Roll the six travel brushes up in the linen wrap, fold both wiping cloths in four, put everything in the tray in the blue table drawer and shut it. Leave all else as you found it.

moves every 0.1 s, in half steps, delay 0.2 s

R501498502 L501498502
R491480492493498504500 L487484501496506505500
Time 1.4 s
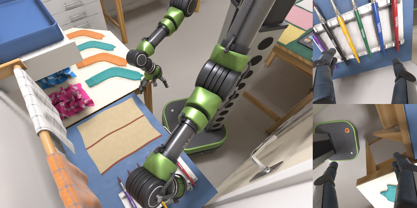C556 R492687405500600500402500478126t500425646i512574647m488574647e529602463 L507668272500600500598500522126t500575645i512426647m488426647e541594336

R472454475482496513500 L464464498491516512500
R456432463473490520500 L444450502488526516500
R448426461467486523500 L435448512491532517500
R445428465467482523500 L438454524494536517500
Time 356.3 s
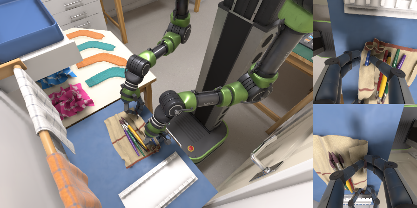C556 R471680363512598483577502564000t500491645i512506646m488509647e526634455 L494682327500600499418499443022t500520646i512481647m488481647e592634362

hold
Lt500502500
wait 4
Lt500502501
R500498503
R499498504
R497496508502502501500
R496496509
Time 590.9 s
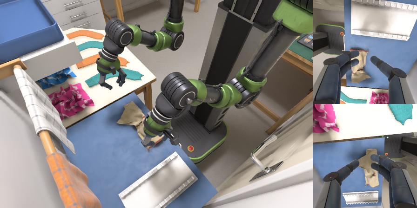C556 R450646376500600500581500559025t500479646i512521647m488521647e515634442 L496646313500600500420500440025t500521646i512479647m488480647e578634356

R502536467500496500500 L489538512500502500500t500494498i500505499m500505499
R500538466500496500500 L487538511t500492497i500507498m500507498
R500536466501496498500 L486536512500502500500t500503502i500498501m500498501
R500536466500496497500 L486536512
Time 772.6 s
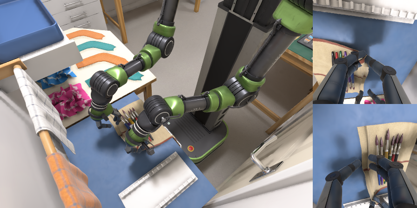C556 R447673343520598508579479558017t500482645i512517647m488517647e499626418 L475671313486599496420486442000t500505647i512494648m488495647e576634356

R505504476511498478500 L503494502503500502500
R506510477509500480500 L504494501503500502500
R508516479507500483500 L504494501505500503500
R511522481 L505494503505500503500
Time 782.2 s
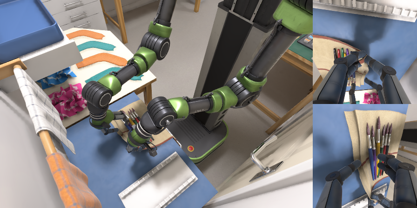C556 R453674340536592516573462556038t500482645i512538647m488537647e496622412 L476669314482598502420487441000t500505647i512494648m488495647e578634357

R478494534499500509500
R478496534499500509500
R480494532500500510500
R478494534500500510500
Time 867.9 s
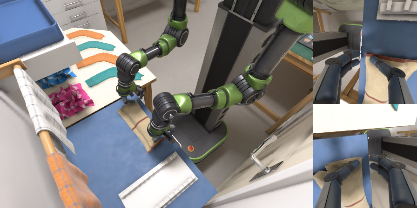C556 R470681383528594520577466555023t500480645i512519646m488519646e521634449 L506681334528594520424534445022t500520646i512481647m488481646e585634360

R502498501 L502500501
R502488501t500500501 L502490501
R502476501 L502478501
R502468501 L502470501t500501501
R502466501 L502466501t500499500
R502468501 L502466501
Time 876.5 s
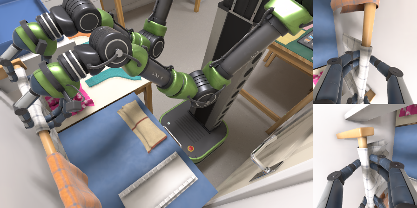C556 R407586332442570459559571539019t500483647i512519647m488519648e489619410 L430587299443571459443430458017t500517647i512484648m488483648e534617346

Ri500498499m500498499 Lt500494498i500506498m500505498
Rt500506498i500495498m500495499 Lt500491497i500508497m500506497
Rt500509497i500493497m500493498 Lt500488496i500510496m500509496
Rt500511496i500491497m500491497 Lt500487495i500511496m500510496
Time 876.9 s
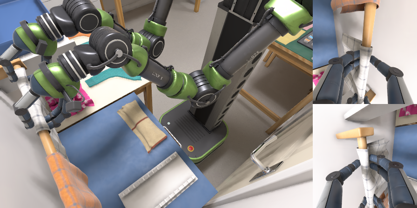C556 R407586332442571459559571539019t500482646i512518647m488518647e490619410 L430587299443571459442430458015t500517646i512485648m488485648e534617346

hold
hold
L503500502
R502500501
hold
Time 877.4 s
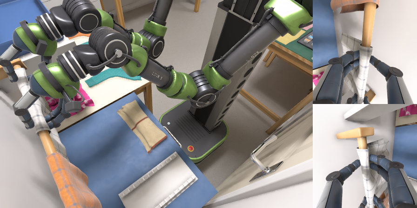C556 R407586332442571459559571539018t500483646i512518647m488518647e489619410 L430587299443571459442430458014t500516646i512485648m488485648e534617346

R503500502
L503500502
hold
R503502502 L505500503
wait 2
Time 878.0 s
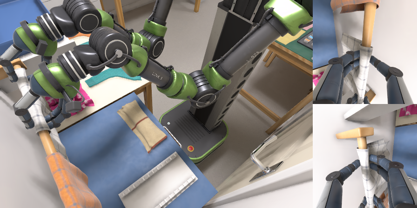C556 R407586332442570459558571539018t500482646i512517647m488518647e490619410 L430587299443571459443430458014t500516646i512485648m488485648e534617346

hold
hold
R505496503 L505498503
R507494505 L507496505
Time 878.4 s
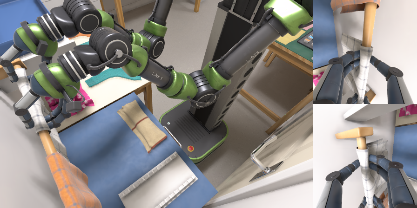C556 R407587332442570459558571539017t500482646i512516647m488517646e490619410 L430587299443571459443430458014t500516646i512485648m488485647e535617346

R508492506 L508494506
R510490507 L511492508
R511488508 L513490509
R511486508 L513488509
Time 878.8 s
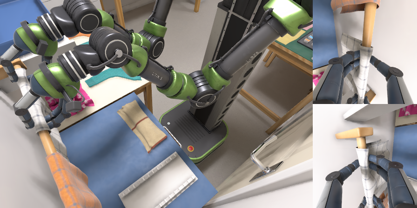C556 R407586332442571459559571539017t500482646i512516647m488516646e490619410 L430587299443571459442430458014t500517646i512486648m488485647e535617347

R513486509 L515486510
R511488508 L515484510
R511490508t500509497m500494498 L515484510
R508494506t500504499i500497499m500498500 L515484510
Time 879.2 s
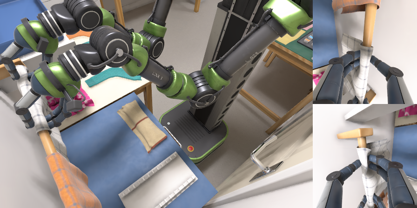C556 R408585333442570459559571539013t500485645i512515646m488515646e490619410 L430587300443571459442430458016t500518647i512486648m488485647e535617347

R508496503t500503499i500498500m500499500 L513484509
R508496503t500503499i500498500m500498500 L511486508
R505494503t500504498i500497499m500497499 L508492506
R503496502t500504499i500497499m500496499 L503498502t500492497i500507497m500505498
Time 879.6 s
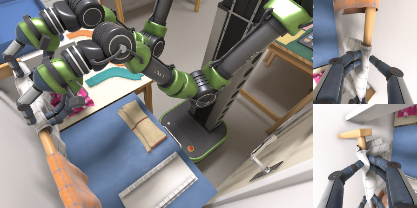C556 R410584334442570459559571539004t500490643i512511645m488512645e490619410 L432585301443571459443430458014t500516646i512486648m488486647e535617347

R500496500i500497499 Lt500496499i500504499
L500500500t500495498i500504498m500502499
R503496502t500503499 Lm500503499
R505496503 L502500501t500496499
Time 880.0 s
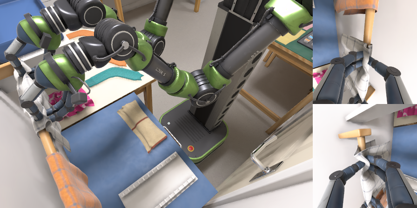C556 R410583334442571459559571539000t500492643i512509645m488510645e490619410 L433584301443571459443429458000t500508643i512492646m488491645e535617347

R505496503i500497499m500497499 L502498501
R503496502 L503498502
R503496502
R503494502 L503496502
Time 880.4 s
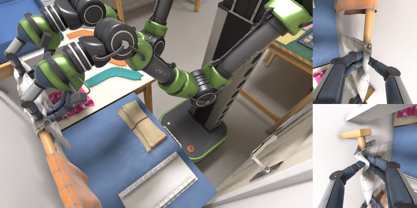C556 R410583335442570459559571539000t500492643i512509645m488510645e490619410 L433584302443571459443430458000t500508643i512492645m488491645e535617347

R505494503 L504496501t500496498
L506496502
R506496502 L506496502
R506496502 L505496503
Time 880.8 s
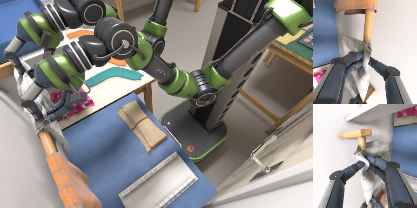C556 R411582335442570459559571539000t500492643i512509645m488509645e490619410 L433583302443571459443430458000t500508643i512492645m488491645e535617347

R505494503 L505494503
R505494503 L505494503
R507494505 L505494503
R507494505 L505494503
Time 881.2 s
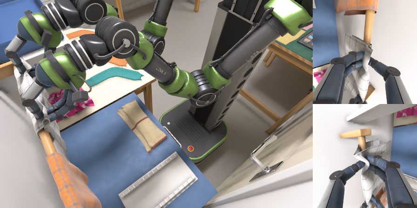C556 R411582335442571459559571539000t500492643i512509645m488509645e490619410 L434583302443571459443430458000t500508643i512492645m488491645e535617347

hold
hold
hold
hold
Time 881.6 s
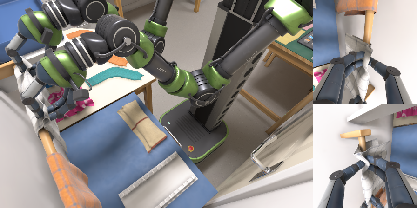C556 R412581336442570459559571539000t500492643i512509645m488509645e490619410 L434582302443571459442430458000t500508643i512492645m488491645e534617347

hold
hold
hold
hold
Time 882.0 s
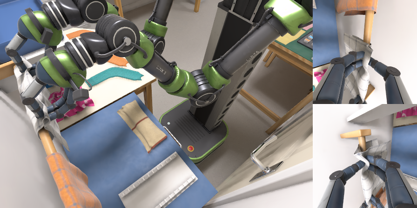C556 R412581336442571459559571539000t500492643i512509645m488509645e490619410 L434582302443571459442430458000t500508643i512492645m488491645e534617347

hold
hold
hold
hold
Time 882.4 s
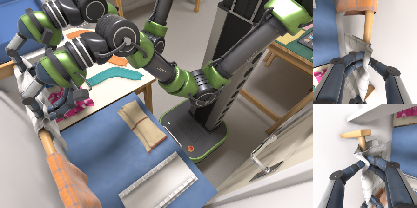C556 R412581336442571459559571539000t500492643i512509645m488509645e490619410 L434582302443571459443430458000t500508643i512492645m488491645e534617347

R508490503 L507490505
R511482508t500506497i500495498m500495498 L511482508t500493497i500507498m500506498
R520468514t500507497i500494498m500494498 L520466514t500492497
R524456517 L527456517i500507497
R530448519498500499500t500507497 L532446520i500507497m500506498
R534444522498502499500 L534444522t500491496m500507497
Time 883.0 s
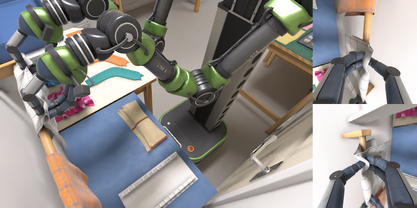C556 R413579337442571459559571539000t500493643i512509645m488509645e490619409 L436580303443571459442430458000t500508643i512492646m488492645e534617347

R537446524i500494498 L536444526
R539448528498502499500 L539448528
R544456531 L546454532
R549462535 L550462533
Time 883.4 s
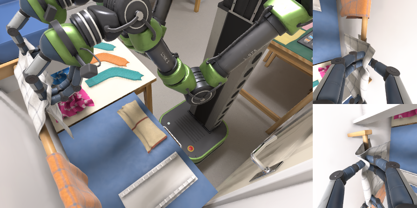C556 R419569340442570459559571538000t500493643i512508645m488509645e489616406 L441570307442571459443429458000t500507643i512493646m488492645e530614348

R555472537498502499500 L554472538
R555484537 L554484538
R547510534501502498500 L547508534501500498500
R537534527502500497500 L537534527502500497500
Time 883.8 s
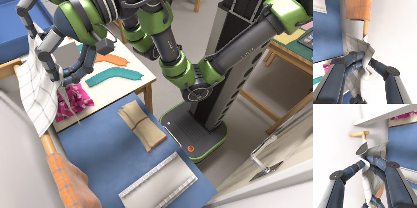C556 R427562346442570458560571537000t500493643i512508645m488509645e489615403 L449563313442571459443429459000t500507643i512493646m488492645e529613350

R526554519503500495500 L527554517502500494500
R518562513503500495500 L519564511502500494500
R513566509503500495500 L513566509503500495500
R511568505503500495500 L510566507
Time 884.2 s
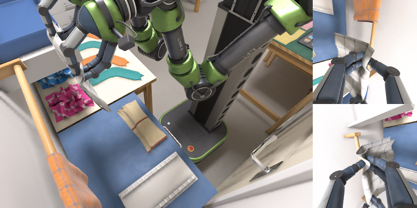C556 R434568352444572459561570537000t500493643i512508645m488509645e496621409 L457569318444572460441431458000t500507643i512493646m488492645e536619354

R506568502 L505568503503500495500
R501568498503500495500 L502568501503500495500
R495568497503500495500 L495568497503500495500
R490566493505498496500 L492566494503500495500
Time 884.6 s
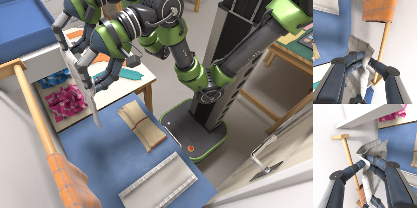C556 R435581352445574461563567539000t500493643i512508645m488509645e502626418 L458581319446575461439434456000t500507643i512493646m488492645e546625355

R489566492505498496500 L489566492503500495500
R487566491 L487566491503500495500
R487566491503500495500 L487566491503500495500
R485564490503498495500 L486566488503500495500
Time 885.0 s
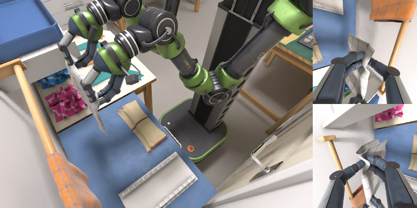C556 R434592351448576462564564541000t500493643i512508645m488509645e504628423 L457592318448577463437436455000t500507643i512493646m488492645e551627355

R485564490505498496500 L485564490503500495500
R484564488505498496500 L485564490
R484564488 L484564488503500495500
R482564487503498495500 L483564486503500495500
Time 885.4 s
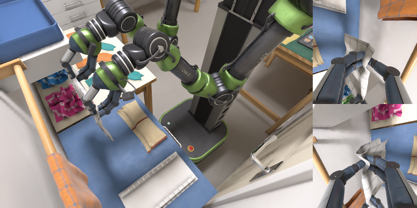C556 R431604349450579464566561543000t500493643i512508645m488509645e507630428 L454605316451579465435439454000t500507643i512493646m488492645e556629355

R480562486503498495500 L480562486503500495500
R477560484503498495500 L479562485503500495500
R474558481503500495500 L476558483
R472556480505500496500 L472556480502500497500
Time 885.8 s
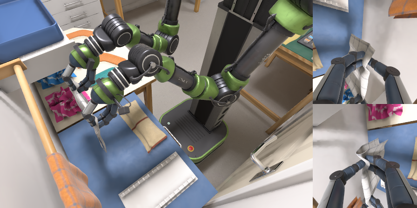C556 R427617346453582466567558546000t500493643i512508645m488509645e508631430 L450618313454582466433443452000t500507643i512493646m488492645e558630355

R469556478505500496500 L471554479503500495500
R469554478 L469554478
R467552477502498497500t500507497 L469554475503500495500
R467552477502498497500 L467552477502500497500
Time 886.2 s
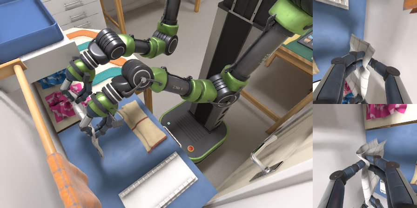C556 R421628342455584468569555548000t500493643i512508645m488509645e506630429 L444629310456584468432446451000t500507643i512493646m488492645e556629353

R469550478503498495500 L469550478505500496500
R471546479m500494498 L472548480
R477536484502500497500 L477536484502500497500
R484524488 L485526490
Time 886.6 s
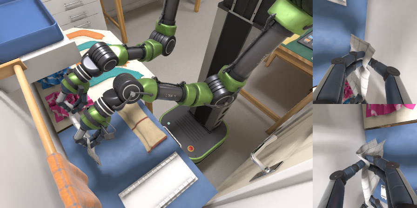C556 R415638338458586470570552549000t500493643i512508645m488509645e502629426 L438639305459586470430449450000t500507643i512493646m488492645e553627351

R493512495 L493512495
hold
hold
hold
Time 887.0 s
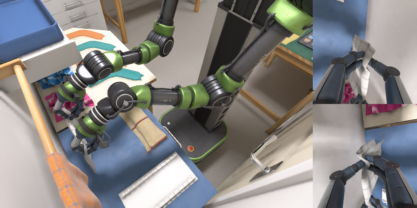C556 R412642336459586471571550550000t500493643i512508645m488509645e501628424 L435643303460587471430450449000t500507643i512493646m488492645e551627351

hold
hold
hold
hold
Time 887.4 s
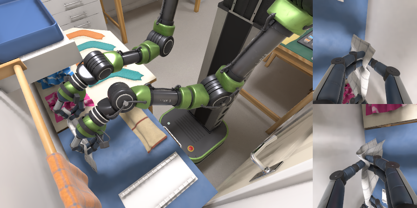C556 R412642336459586470570551550000t500493643i512508645m488509645e501628425 L435643303460587471430450449000t500507643i512493646m488492645e551627351

hold
hold
hold
hold
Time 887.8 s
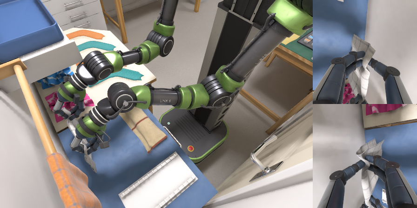C556 R412642336459586470570551550000t500493643i512508645m488509645e501628425 L435643303460587471430450449000t500507643i512493646m488492645e551627351

hold
hold
hold
hold
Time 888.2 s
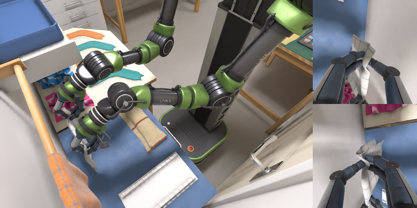C556 R412642336459586470570551550000t500493643i512508645m488509645e501628425 L435643303460587471430450449000t500507643i512493646m488492645e551627351

hold
R503504502 L503504500
R505508503 L506508502
R508518506 L509516504
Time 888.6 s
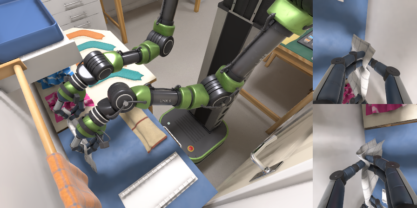C556 R412642336459586470570551550000t500493643i512508645m488509645e501628425 L435643303460587471430450449000t500507643i512493646m488492645e551627351

R511522508 L513522506
R513528509 L514528508
R512530511 L516532509
R514532512 L516530512
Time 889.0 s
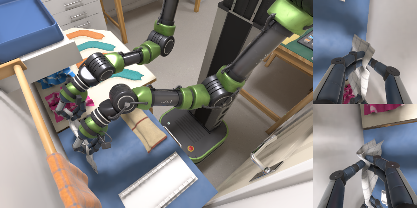C556 R413646337459586470571551550000t500493643i512508645m488509645e503629427 L437647304460587471430450449000t500507643i512493646m488492645e553628351

R517532514 L518530513
R520528514 L520528514499500502500
R521526515499500502500 L521528515
R521526515 L521526515
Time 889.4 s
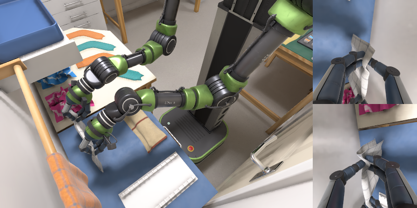C556 R416652339459586470570551550000t500493643i512508645m488509645e506631430 L440653306460587471430450449000t500507643i512493646m488492645e557629353

R521526515498500503500 L524526515499500502500
R523526516 L522524513
R523526516 L524526515499500502500
R524526515499500502500 L523526516498500503500
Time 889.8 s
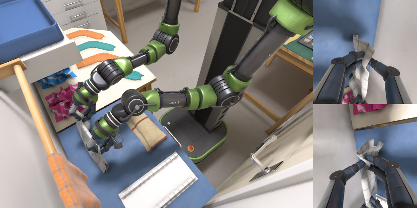C556 R419657341458585470570552549000t500493643i512508645m488509645e510632434 L443658308459586470430449450000t500507643i512493646m488492645e562631354

R522526513 L523526516
R524526515499500502500 L523526516
R523524516499500502500 L523526516499500502500
R524524517498500503500 L523524516
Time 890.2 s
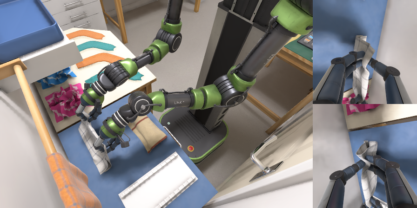C556 R423661344457585469569553549000t500493643i512508645m488509645e512633437 L447662310458585469431448450000t500507643i512493646m488492645e566632356

R523524516 L524524517499500502500
R524524517 L524524517498500503500
R524522517499500502500 L524524517
R524522517 L524522517
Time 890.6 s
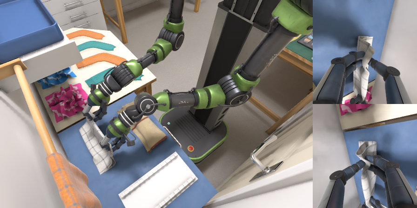C556 R427666347456584468569554548000t500493643i512508645m488509645e516634441 L450666313457585469431447450000t500507643i512493646m488492645e571633357

R526522516 L526520519499500502500
R527522517499500502500 L526520519
R526520519 L526520519499500502500
R526518519498500503500 L526520519
